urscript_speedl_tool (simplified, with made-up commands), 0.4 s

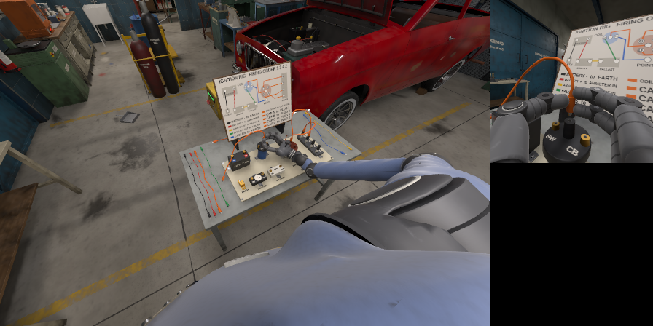R 118 712 750, -82 -16 54, 55 -2 83, 5, tips 0 -15 160, 15 11 161, -15 14 160. Base. Camera 1724, 0 79 61, 100 0 0

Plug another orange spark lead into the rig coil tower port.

speedl(in_tool([-0.027, 0.002, -0.002, 0.01, 0.00, -0.08]), a=5)
rq_move(255)
set_thumb([0.000, 0.000, 0.000])
set_index([0.000, 0.000, 0.000])
set_middle([0.000, 0.000, 0.000])
set_base([0.000, 0.000, 0.000])
